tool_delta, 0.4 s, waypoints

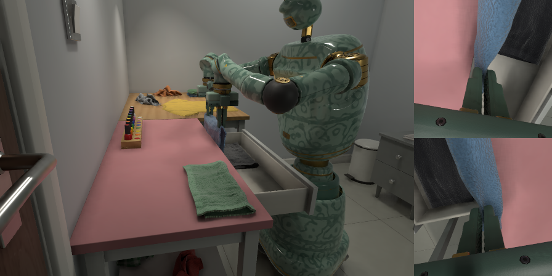R 18 254 1110, 1 100 0, -98 1 -21, 5. L 59 255 922, 1 100 0, 97 -1 22, 5. Base. Camera 1132, 1 32 95, 100 -2 0

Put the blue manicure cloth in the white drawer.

R500596530499500500502 L501406531500500500501 B500500500
